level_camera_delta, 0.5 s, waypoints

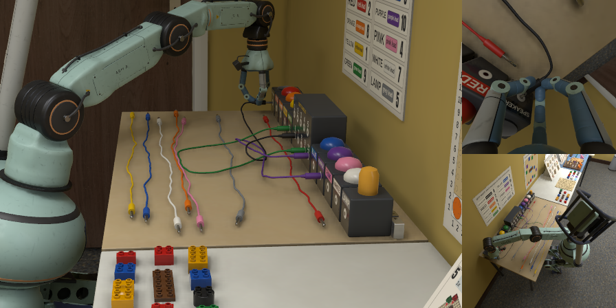R 83 510 2196, 2 100 -1, -33 1 94, 8, tips 0 -15 146, 9 8 144, -6 6 143. Base. Camera 1292, 0 29 96, 100 -1 0

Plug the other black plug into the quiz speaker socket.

R519501502502500484509t502531478i479475478m506480490 B500500500
